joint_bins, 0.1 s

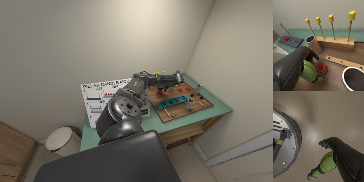R joints 21 29 -110 32 104 -21 25, 123 -333 437, -71 23 -67, 61 -28 -74, 96, tips 15 -12 123, 21 106 124, 4 106 125, -13 107 122, -28 104 102. L joints 56 59 -63 63 42 -100 143, 450 617 874, 18 18 -97, 73 -69 0, 30, tips 15 -16 125, 15 -77 125, 6 -43 74, -10 -40 66, -21 -39 59. Torso joints 447. Base. Head 73 42. Camera 46 81 1424, 22 71 -67, 96 -29 0

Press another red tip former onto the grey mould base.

128 128 129 127 129 128 127 255 128 128 128 128 128 128 128 128 128 128 128 128 128 128 128 128 127 124 126 130 132 130 63 128 127 128 128 129 128 128 128 128 128 128 128 128 128 128 128 128 128 128 128 128
